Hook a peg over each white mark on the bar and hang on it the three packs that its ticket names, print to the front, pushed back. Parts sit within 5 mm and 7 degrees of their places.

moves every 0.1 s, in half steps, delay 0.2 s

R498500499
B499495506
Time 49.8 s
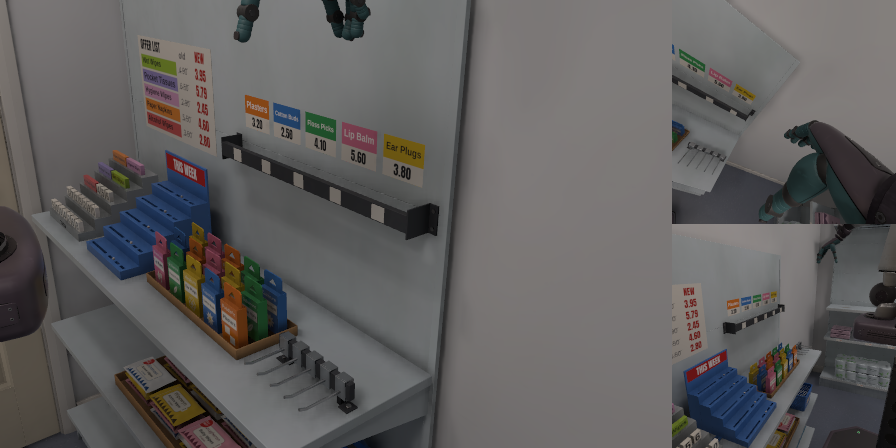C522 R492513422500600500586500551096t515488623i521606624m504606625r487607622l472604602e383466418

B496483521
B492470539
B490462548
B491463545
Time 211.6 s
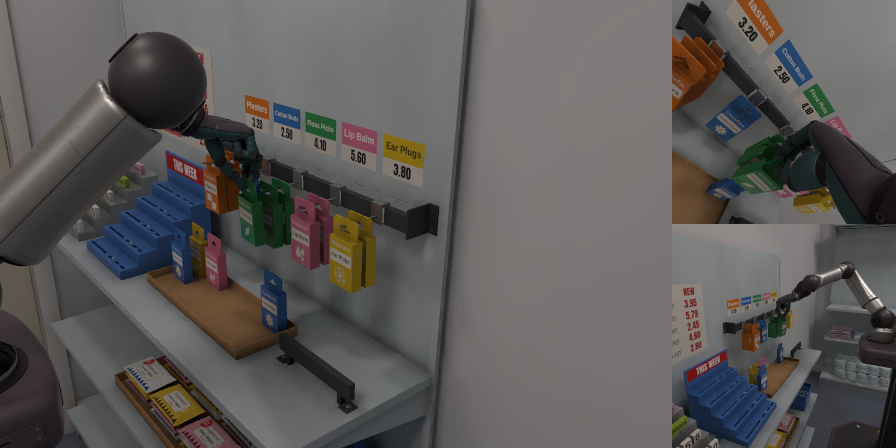C522 R463585515532594494575478562000t515539624i523553625m507552626r490543556l478542551e457526416

R511500509493486505500
R513500509493486505500
R518500512495490502500
R521502516497494501500
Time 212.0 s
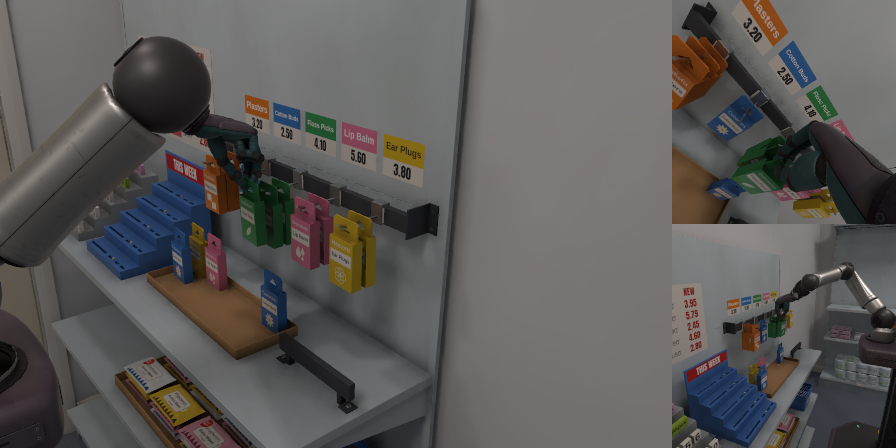C522 R464586516531595493573481566000t515539624i523553625m507552626r490543556l478542551e458528416

R523506517
R521506516502498496500
R513506509509500489500e503504504
R505502503518500480500e497498496
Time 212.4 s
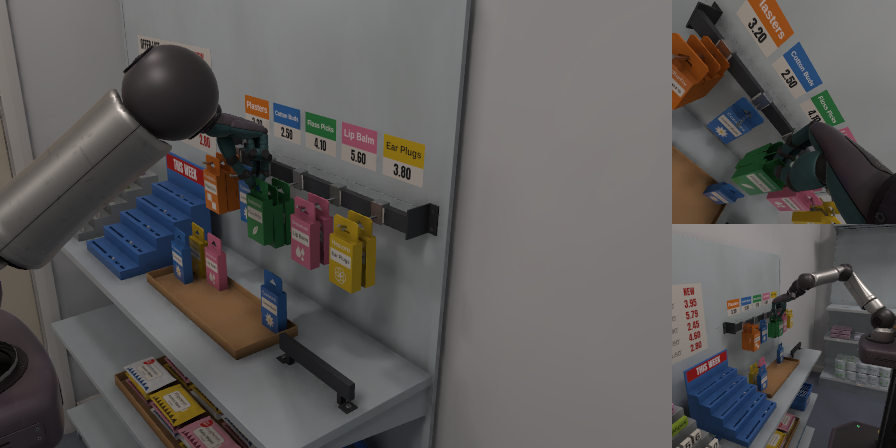C522 R468586518530595492570484570000t515539624i523553625m507552626r490543556l478542551e460530417

R499502497524500472500
R499500497527500467500
R499502497526498469500
R498502499522498473500e499498506
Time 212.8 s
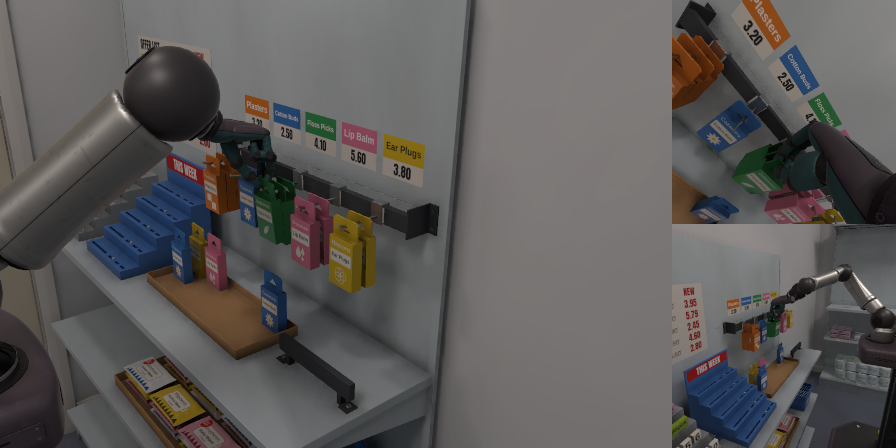C522 R470587520539592499568472568000t515539624i523553625m507552625r490543556l478542551e459529417

R504500502515500481500
R507500504
R509500505501500498500
R508500502494500506500t499512496m499495498
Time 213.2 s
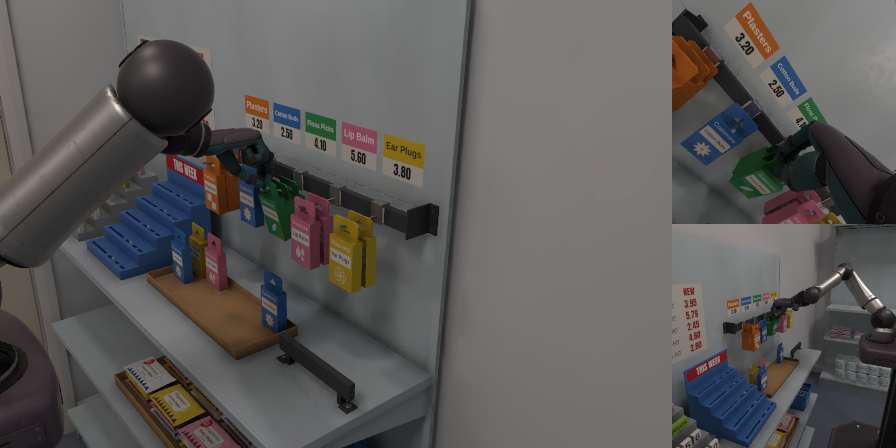C522 R471587521554584511561452563000t515539624i523553625m507552626r490543556l478542551e458528417

R504498500490500515500
R502498501485500519500
R502500501486500517500
R500500500490500515500t500509497i500497499m499496498
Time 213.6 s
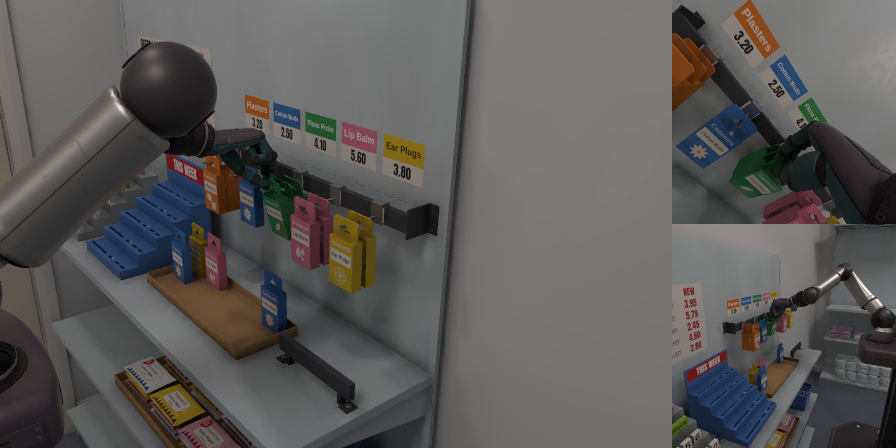C522 R472588522552585509562455564000t515539624i523553625m507552626r490543556l478542551e459529417

Rt500503499i500499499m500498499
R499498497t500499500i500501500m500501500
Rt500497500i500503500m500503500
Rt500496500i500504500m500504500
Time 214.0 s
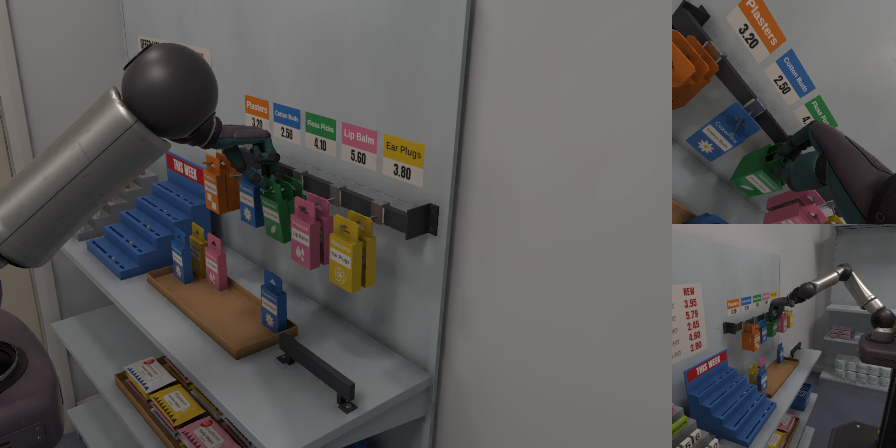C522 R472588522544590503566465567000t515539624i524553625m506553626r490543556l478542551e459529417

hold
Rt500499500m500504500r500498502l500499502
Rr500499504l500499503
Rm500501499r500498507l501498506
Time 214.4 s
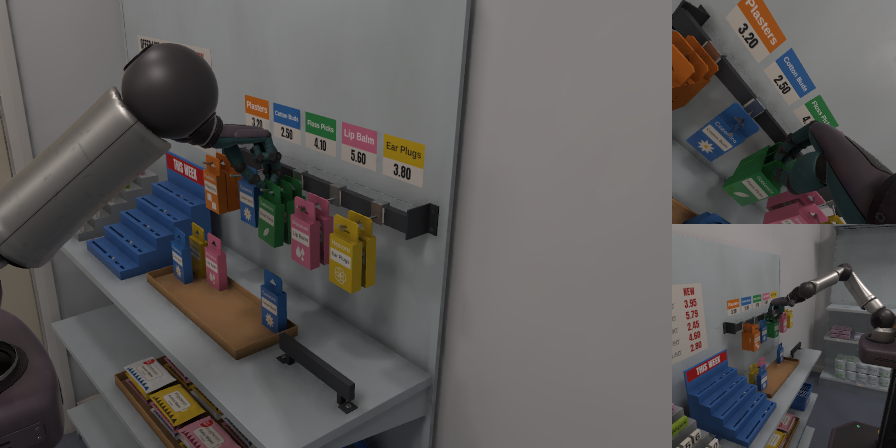C522 R472588522544590503566465567006t515535624i523557625m507556626r490543556l478542551e459529417

Rr500499506l500500504
Rr500500504l500500502
Rr500500502l500500502
Rr500500502
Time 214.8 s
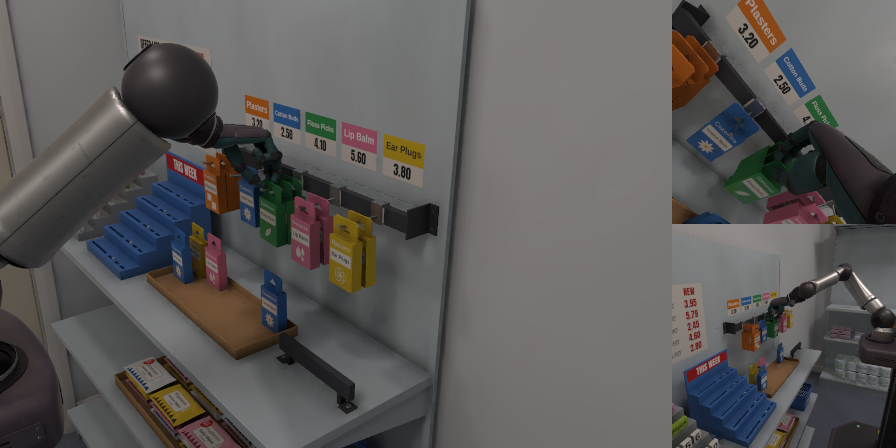C522 R472588522544590503566465567007t515535624i524558625m506558625r490541562l478540556e459529417

hold
Rr500500502l500500502
Rr500499501
Rl501500501
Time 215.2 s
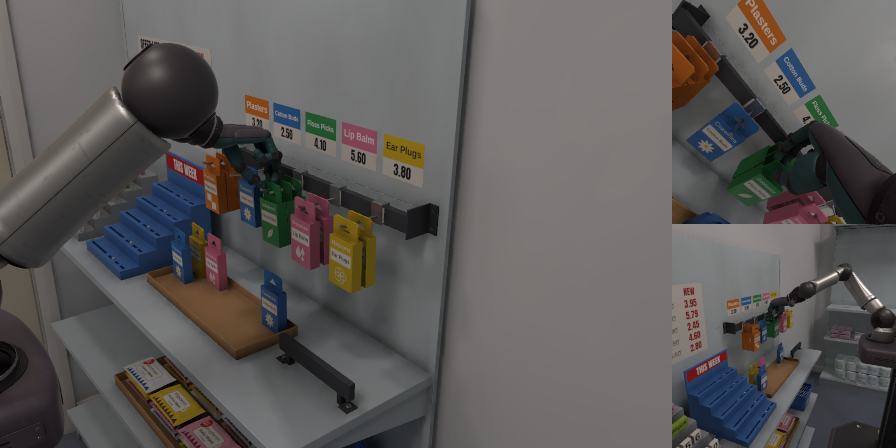C522 R472588522544590503566465567007t515535624i524558625m507558625r490541565l478540558e459529417

Rl501499501
hold
hold
R497478496t500498500i500503500m500502500
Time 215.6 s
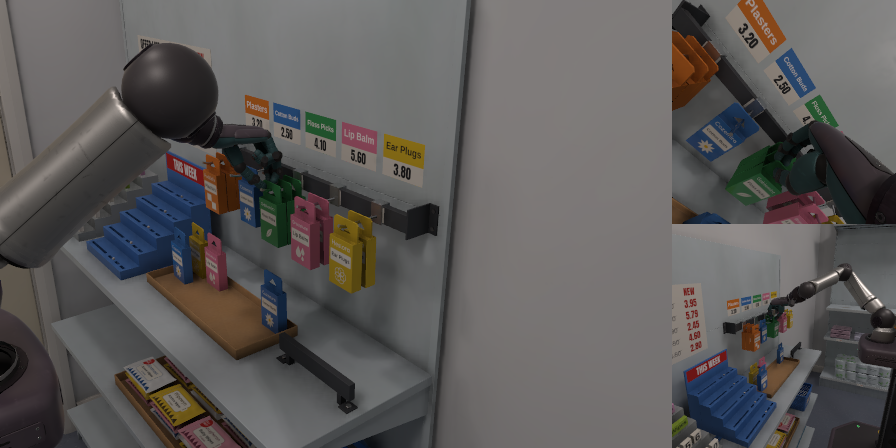C522 R472588522544590503566465567007t515535624i524558625m507558625r490540566l479540559e459529417

R489462494t500496500i500505500m500504500e491490491
R464460491504498505500e491488488
R435474489511496509500e492490489
R405496491517496514500e497494494
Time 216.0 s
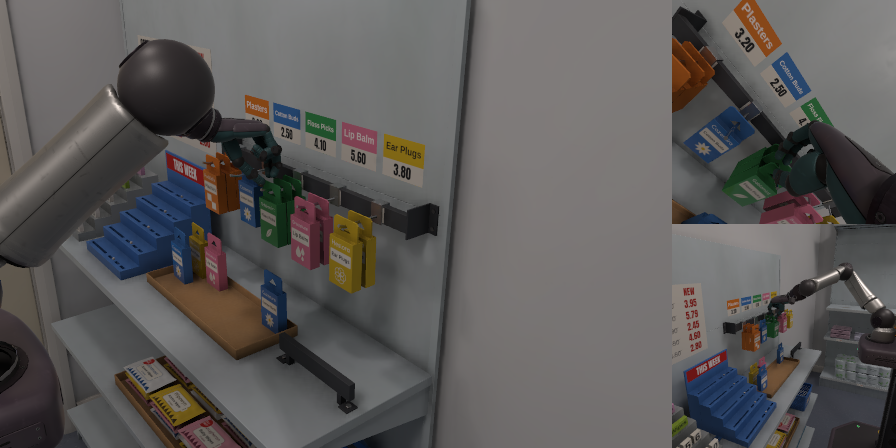C522 R471584522544590504566465567013t514533624i524561625m507561625r490540566l479539560e458528417

R390518497522494519500
R397548512526492523500
R414576528529492525500e527540538
R429596541532492525500e537560553
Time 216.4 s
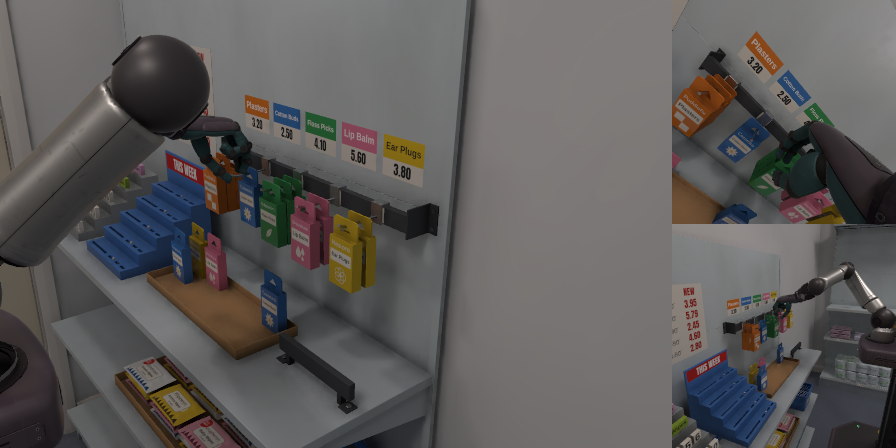C522 R455584521536592514567464565016t514532624i524563625m507562625r490540566l479539560e457527415

R440604547530492524500e543576563
R452606554530490524500
R465606559530490524500
R492602564528492520500
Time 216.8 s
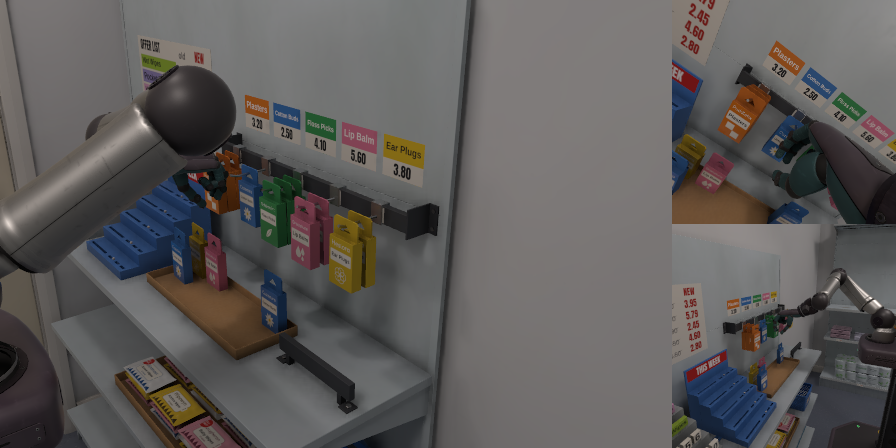C522 R443601530521592532569463561016t514532624i524563625m507562625r490540566l479539560e463536423

R513592567524492518500
R524570556518494512500
R522550542513496509500
R514526524509498505500
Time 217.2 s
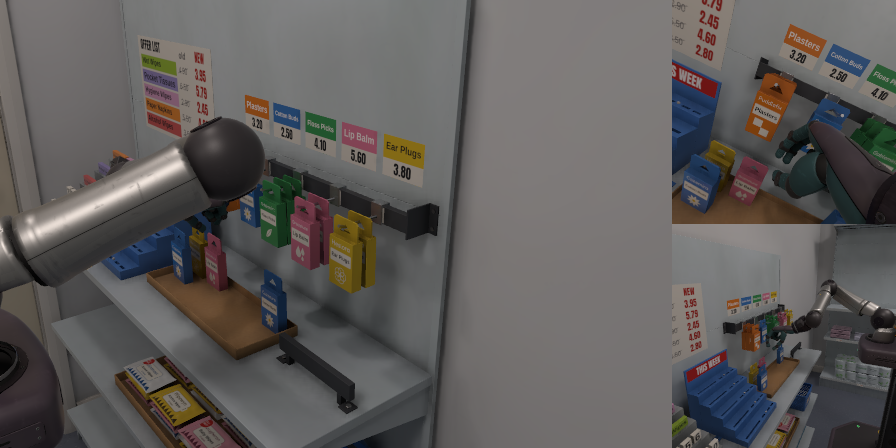C522 R441618542508588547571462559016t514532624i524563625m507562625r490540566l479539560e469552433

hold
hold
hold
hold
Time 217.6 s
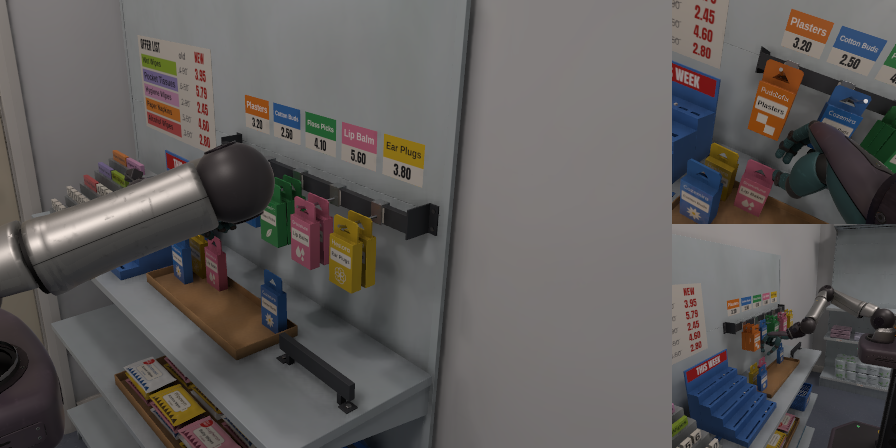C522 R443623546505586551571461558016t514532624i524563625m507562625r490540566l479539560e472560435

R502508501
R503520506
R503530511502500501500
R502532513
R500530509
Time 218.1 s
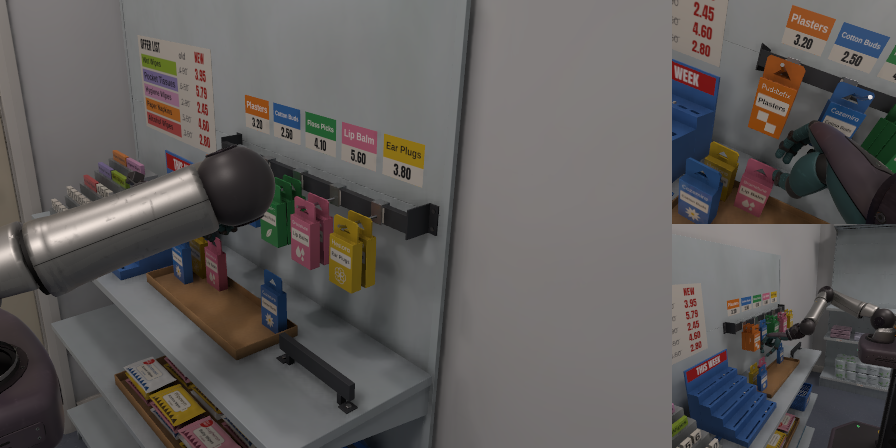C522 R444625547505586552571461558016t514532624i524563625m507562625r490540566l479539560e472561435

R498524508
R498516504
hold
hold
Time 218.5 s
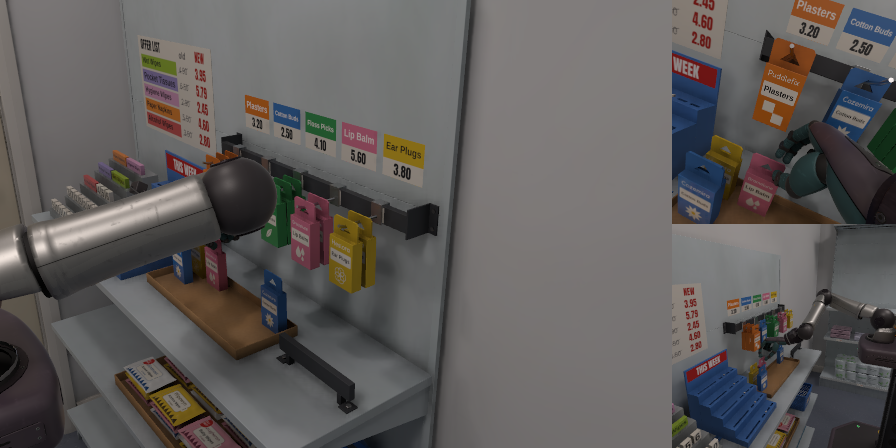C522 R444630549504585552572461558016t514532624i524563625m507562625r490540566l479539560e472566438

Rt501506500i500496500m500495500
hold
Ri500496500m500495500
Rt500505500i500496500m500495500
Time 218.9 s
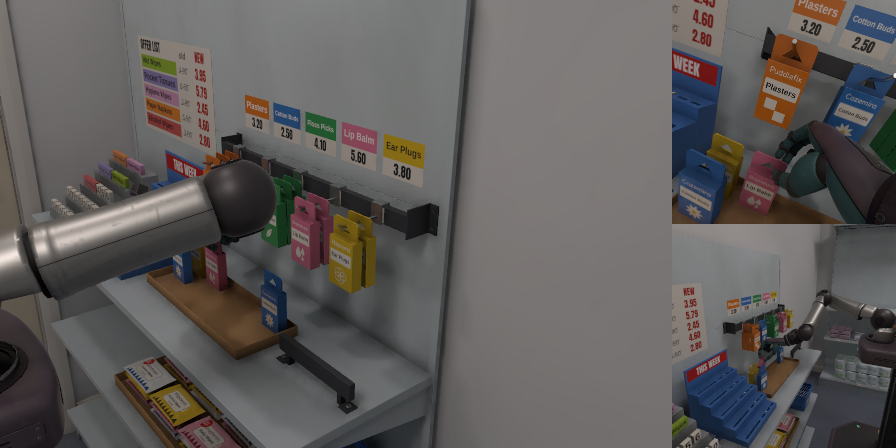C522 R444631550504585552572461558011t515534624i524561625m507560625r490540566l479539560e472567438

Rt500504500i500496500m500495500
Rt500504500i500496500m500495500
Rt500500499i500495500m500499500
Rt500505499i500499500m500498499
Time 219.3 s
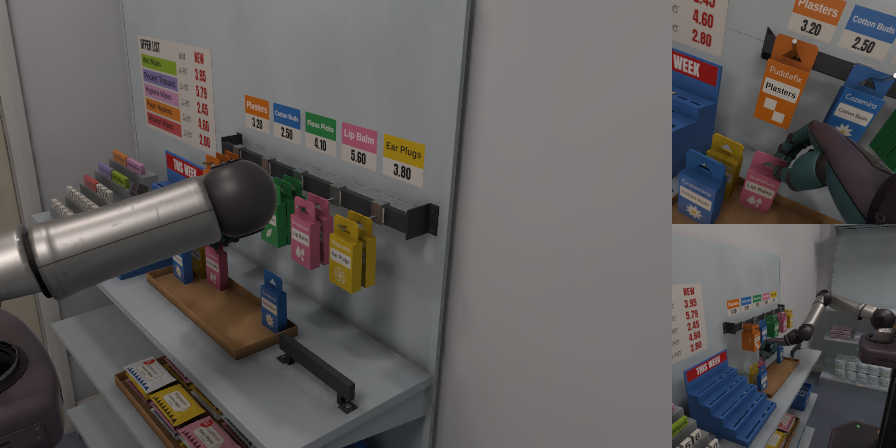C522 R444631550505585552572461558002t515539625i524557625m507554626r490540566l479539560e472566438

Rt501509497i499498499m499497498r500501498l500500498
Rt501514496i499497498m499495497r500500497
R497496496i499495498m499494497l501500497
R488484489i499494498r500500497l501501497
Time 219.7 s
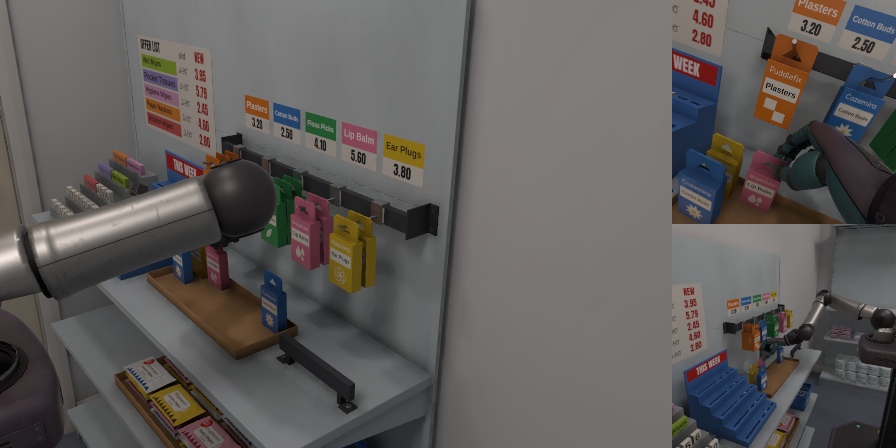C522 R444631550504585552571461558000t515540625i524556626m506554625r490540565l479539559e472566438

R478466479499500502500r500500497
R464448466r500500497l501500498e497468485
R456434455498500504500r500500497l500500498
R464426441496498503500
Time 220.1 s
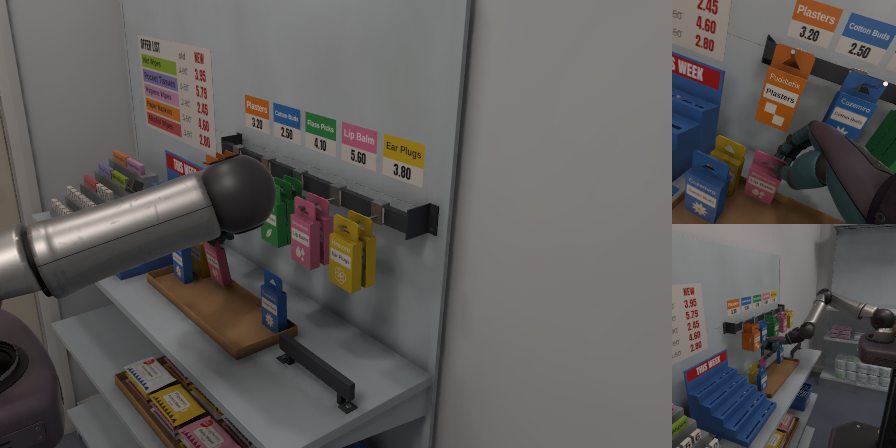C522 R441628548504585552572461558000t515541624i524555625m506553625r490540561l479540556e472565438

R483422427495500504500r500501497l500500498
R518428414494500506500
R548438405494500506500l500501498
R568444401494500506500
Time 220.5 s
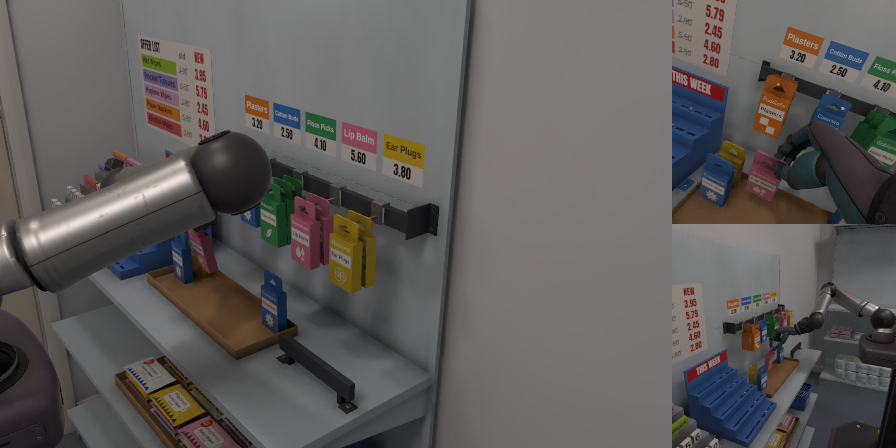C522 R436615537502586550572464559000t515541624i524555625m506553625r490540558l479540553e471556431

R577448398494500506500r499501499e493464339
R577448398496498507500e479468335
R577448398496498507500r499501499l500501499e466472338
R577446398497500505500e451470345
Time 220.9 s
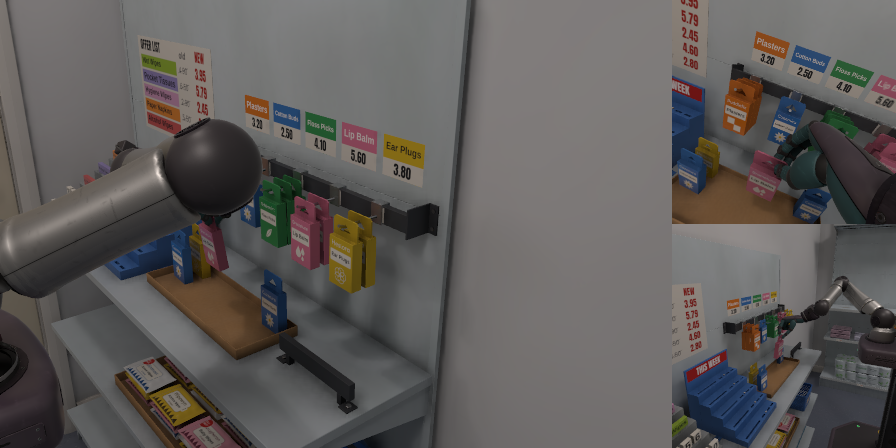C522 R448606521499588547574469560000t515541624i524555625m506553625r490541557l478541552e471547407

R574448399495500504500e440474353
R576448400494500506500r500502499e431480364
R576448400494500506500e429490376
R576448407496500507500e438504393
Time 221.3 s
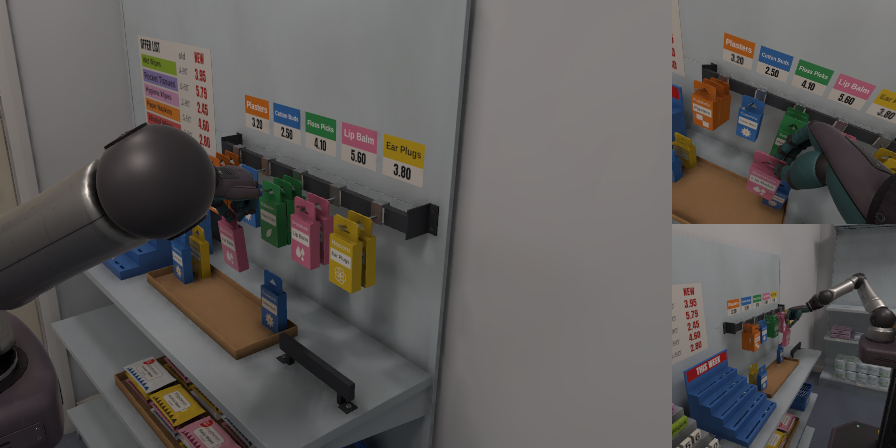C522 R461597503496589545574473561000t515541624i524555625m506553625r490542556l478542551e464542380

R578452417497500505500e454522413
R578464445
R577474472496498503500
R567486494
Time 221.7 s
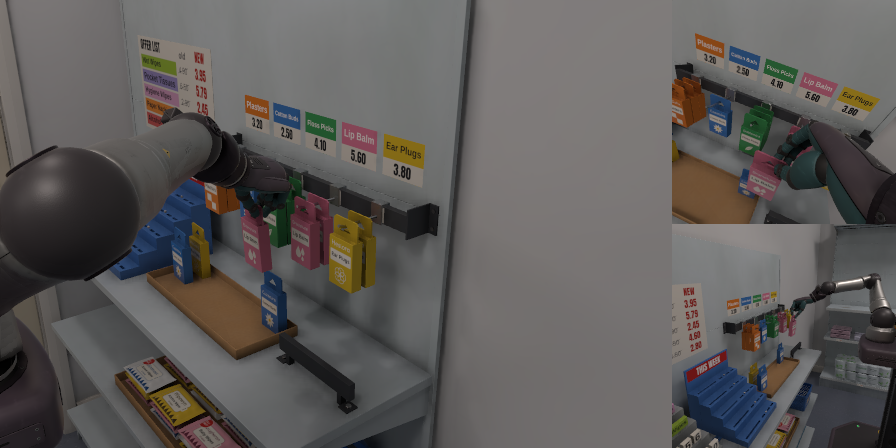C522 R474588488493590543576477561000t515541624i524555625m506553625r490543555l478542551e453542360

R554492505
R533496507
R516496504
hold
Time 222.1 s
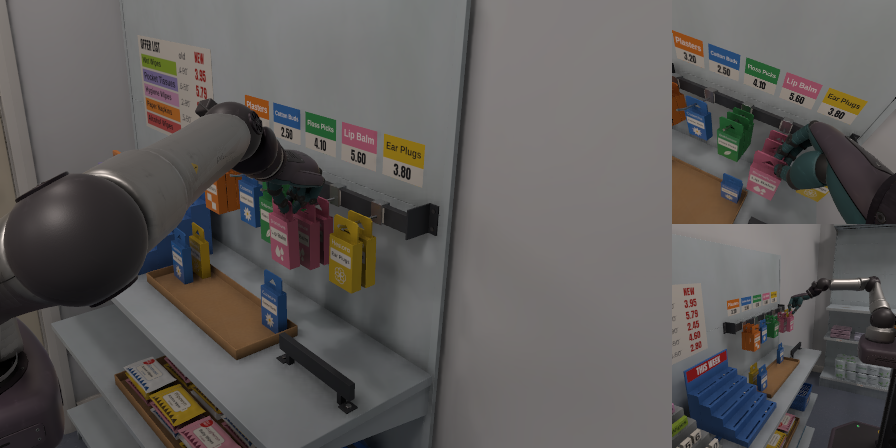C522 R486586486491591541575479562000t515541624i524555625m506553625r490543555l478542551e455546358

hold
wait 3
R496500500
R495500502
hold
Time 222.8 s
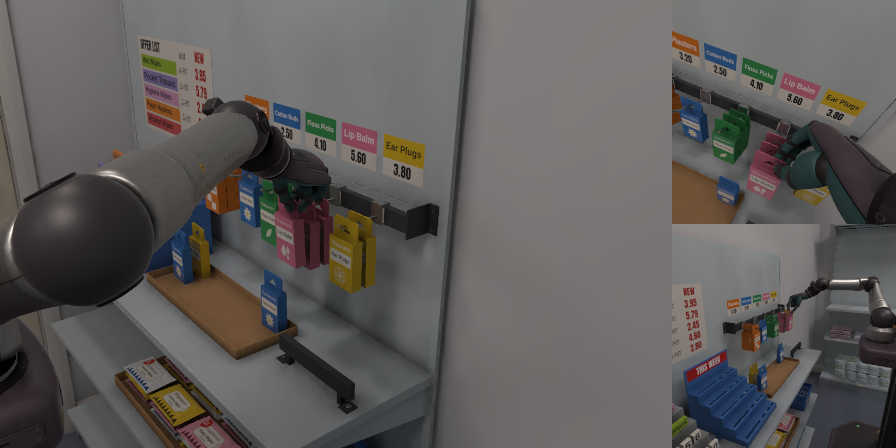C522 R487586487492591541575479562000t515541624i524555625m506553625r490543555l478542551e456547359

hold
hold
R505498503498498504500
R511500509498496508500
R520502513498496508500
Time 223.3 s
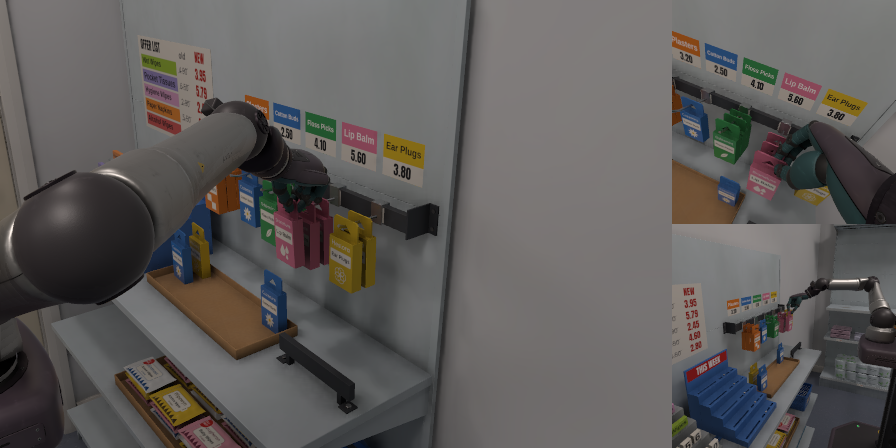C522 R487586487492591541575479562000t515541624i524555625m506553625r490543555l478542551e456546359

R521504516
R522504519499498502500e522516521
R520504518
R516504513505500496500
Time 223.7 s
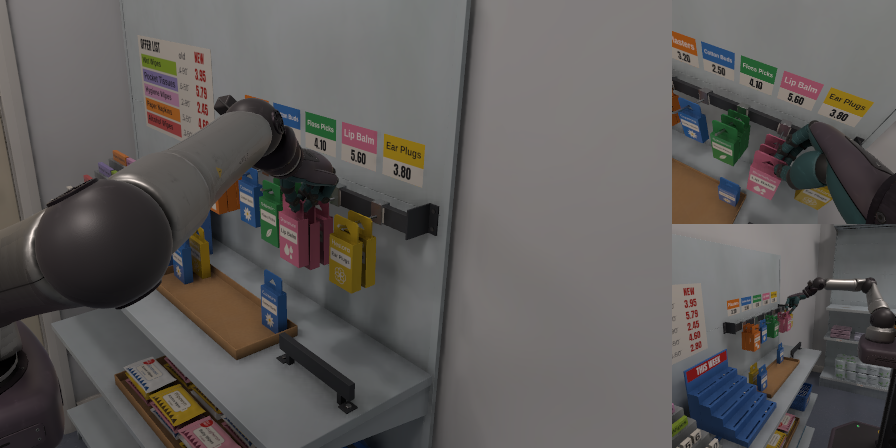C522 R490586489487591540575482564000t515541624i524555625m506553625r490543555l478542551e459549362

R510504508510504490500
R502504501517506482500
R498502499522508476500e479488477
R495502497524508472500
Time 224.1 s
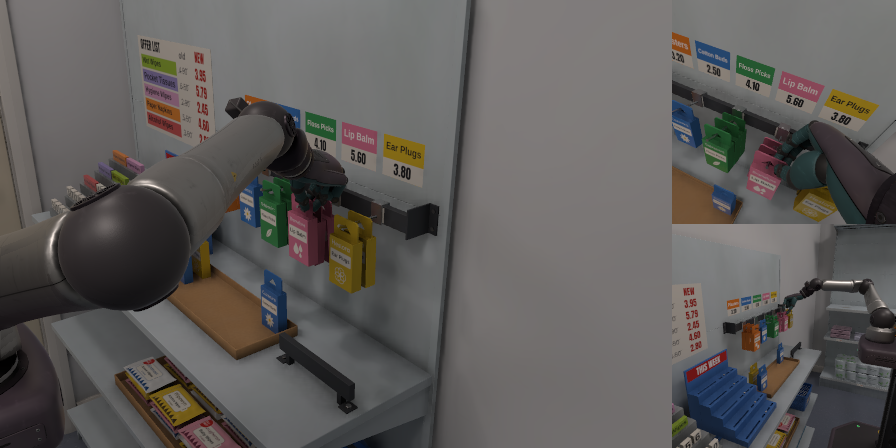C522 R493587492489590542574480564000t515541624i524555625m506553625r490543555l478542551e461550364

R494502499525508471500
R493502501522506476500
R496500500518506480500
R503498504512504486500
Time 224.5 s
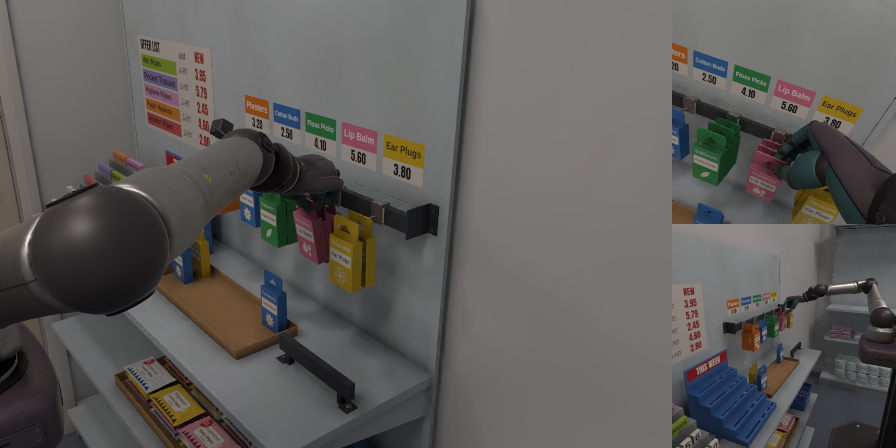C522 R494588492505584554573460556000t515541625i524555625m506553625r490543555l478542551e458550360

R508498507t500512496m500495498
R507500508500502500500
R504500505493502508500
R501500503488500514500e483432518
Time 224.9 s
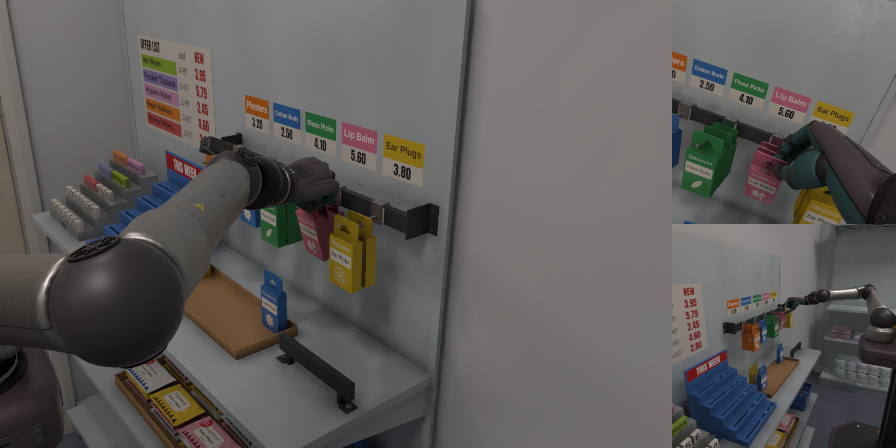C522 R494588493513579560570449550000t515541624i524555625m506553625r490543555l478542551e461560358

R501498503486500517500
R499498502487500516500
R499498502491500513500t500508497i499496498m500496498
R498498499493500508500t500503499i500499499m500499499
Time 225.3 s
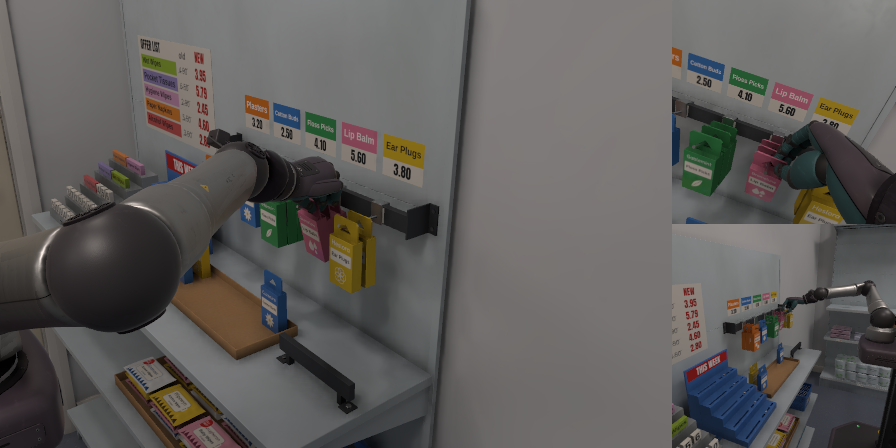C522 R495589493508583556573457553000t515541625i524555625m507554626r490543555l478542551e460551361

Rt500499500i500501500m500501500
Rt500497500i500503500m500503500
Rt500496500i500504500m500504500
Ri500504500
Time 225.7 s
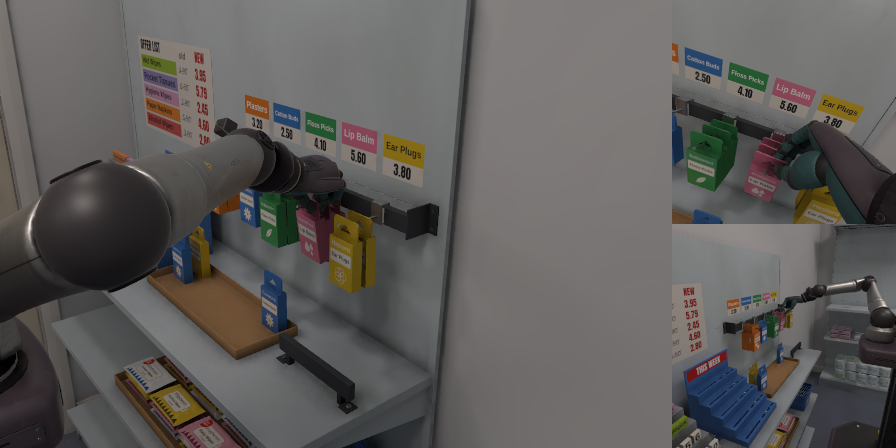C522 R495588493503585552576464555000t515540625i524556625m507555626r490543555l478542551e458545363

Rt500497500i500502500m500503500
Ri500499500m500501500r500499502l500499501
Rr500498506l501498505
Rr500498504l500499504
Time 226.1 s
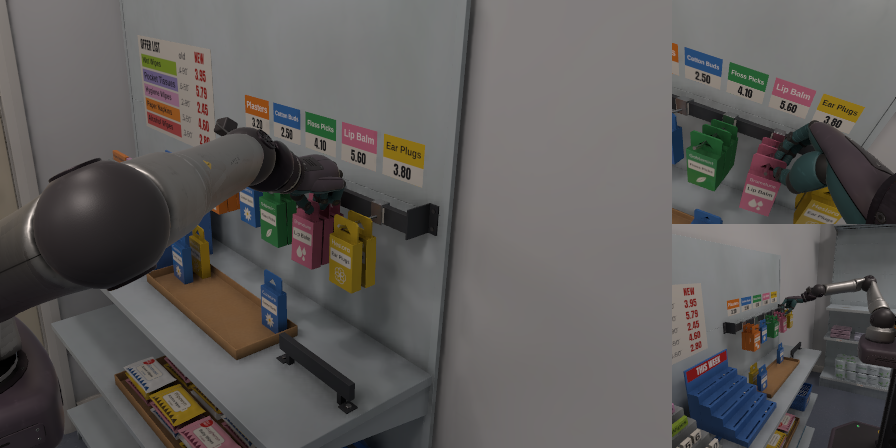C522 R495588493503586552576464555008t515536625i524560625m507558626r490543555l478542551e458545363

Rr500498507l500499503
Rl501498503
Rr500499505
Rr500500502l501499503
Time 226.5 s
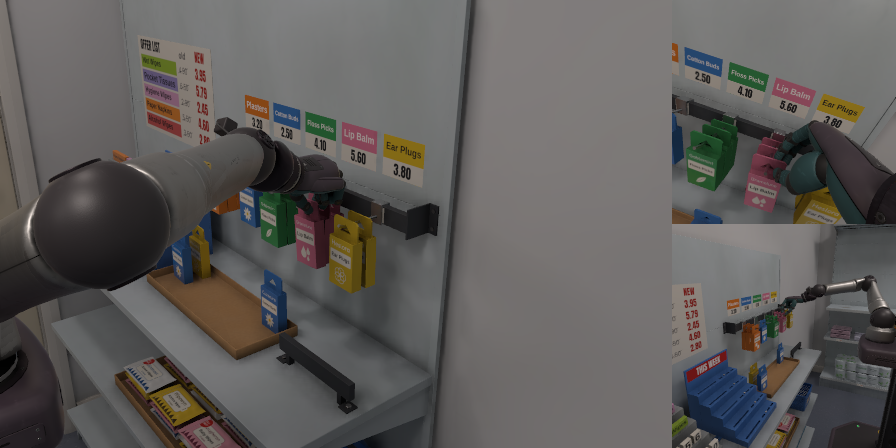C522 R495588493503586552576464555008t515535625i524558625m507559626r490541561l478540555e458545363

Rr500500502
R498490499t500498500i500502501m499502500r500500501
R496472498l500501501
R483462493t500496500i500504500m500503500
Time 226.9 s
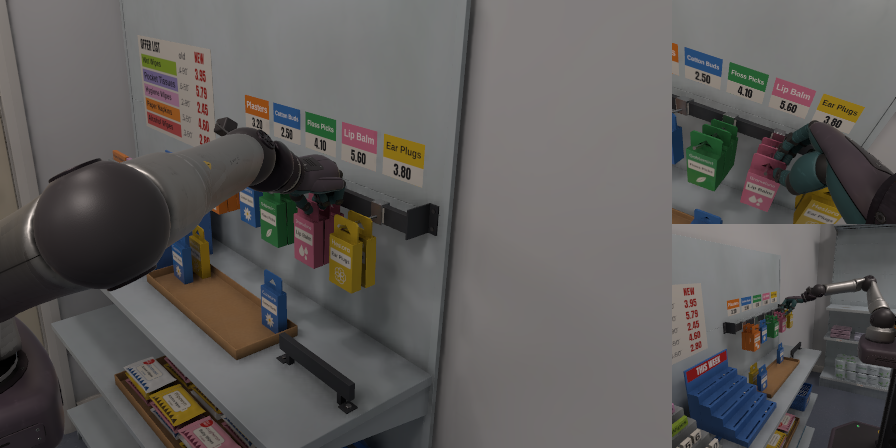C522 R495588493503586552576464555008t515535625i524558625m507559626r490540566l479538558e458545363

R464464487499500497500
R438480480496500495500m500502500
R414500473495500493500
R408528481493500492500
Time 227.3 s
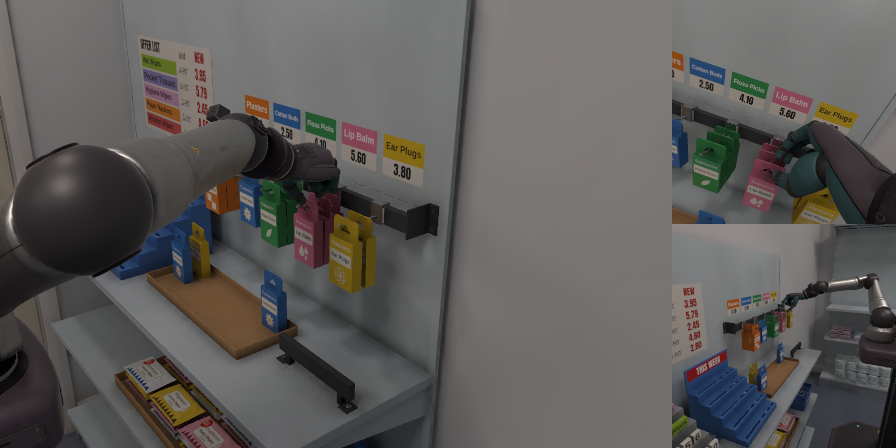C522 R492583492504586551575464555015t515531625i524562625m507562626r490540566l479539559e455542362

R418560496494500490500
R434588512494500490500
R449604522492500489500
R462610532492500489500
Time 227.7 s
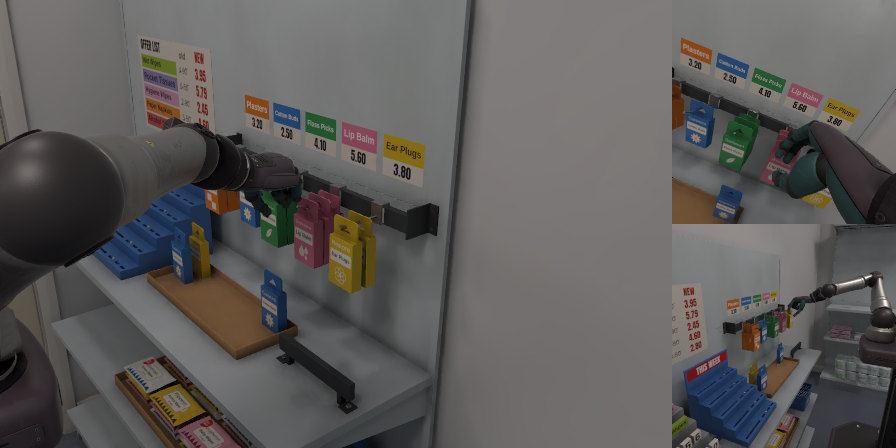C522 R478589489509587548574462556016t515531625i524562625m506563626r490540566l479539559e451539360

R476610539492500489500
R495604547494500490500
R513592551496500491500
R523574549496500491500
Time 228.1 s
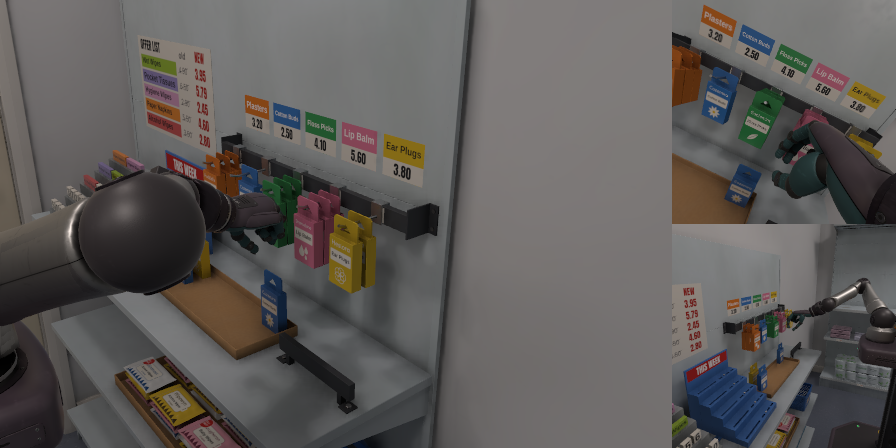C522 R472608495514588544571460557016t515531625i524562625m506563626r490540566l479539559e464549369

R523554540
R516534525
R508516511
hold
